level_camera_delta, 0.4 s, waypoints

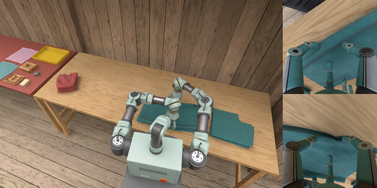R 261 1180 975, 0 100 0, 95 0 -30, 74, tips 0 -45 147, 39 23 147, -39 22 147. L 197 1172 765, 0 100 0, -95 0 30, 74, tips 0 46 147, 39 -22 147, -39 -22 147. Base. Camera 1226, -2 74 67, 100 3 0

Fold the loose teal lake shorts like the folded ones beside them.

R497527490499500500501t500500500i500500500m500500500 L499534499500499499501t500500500i499500500m500500500 B500500500
